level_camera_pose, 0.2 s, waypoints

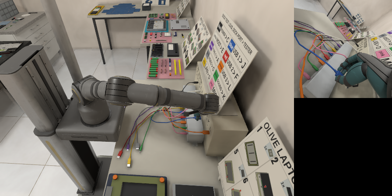R 201 634 557, 4 100 0, 8 0 100, 11, tips 12 28 104, 20 51 105, 5 51 105. Base. Camera 776, -4 67 74, 100 5 0
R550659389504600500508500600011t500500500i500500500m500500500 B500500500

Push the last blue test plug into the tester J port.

R552660389505600500508500600000t502519493i498490496m500492496
